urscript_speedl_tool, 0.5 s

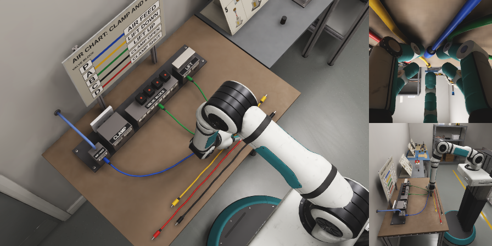R 185 1385 541, 49 70 52, -3 -58 81, 37, tips 0 -27 146, 23 -5 146, 15 21 147, -15 21 146, -25 -8 146. Base. Camera 2264, 0 93 38, 100 0 0

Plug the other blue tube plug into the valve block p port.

speedl(in_tool([-0.001, -0.001, 0.001, -0.01, -0.01, 0.00]), a=5)
rq_move(201)
set_thumb([0.000, 0.002, 0.002])
set_index([-0.002, 0.002, 0.000])
set_middle([-0.001, -0.003, 0.001])
set_ring([0.001, -0.001, 0.001])
set_little([0.003, 0.000, 0.001])
set_base([0.000, 0.000, 0.000])
